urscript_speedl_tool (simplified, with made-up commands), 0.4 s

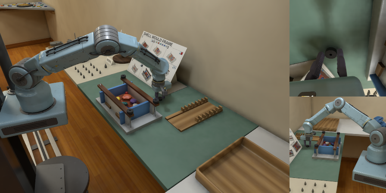R 73 636 959, -1 100 0, -86 -1 -51, 36. Base. Camera 657, 0 55 84, 100 0 0

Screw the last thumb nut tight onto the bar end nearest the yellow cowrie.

speedl(in_tool([0.000, 0.000, 0.001, 0.00, 0.00, 0.00]), a=5)
rq_move(251)
set_base([0.000, 0.000, 0.000])
